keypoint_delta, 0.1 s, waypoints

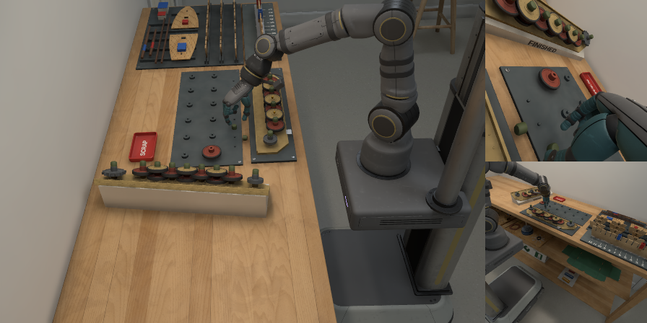R -46 807 1040, 0 100 0, -92 0 -40, 19, tips 13 17 105, 13 61 105, 5 36 62. Base. Camera 1673, -2 68 73, 100 4 0

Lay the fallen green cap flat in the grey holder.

R506502491491500507511500492t500501500i500499500m500500500 B501501500
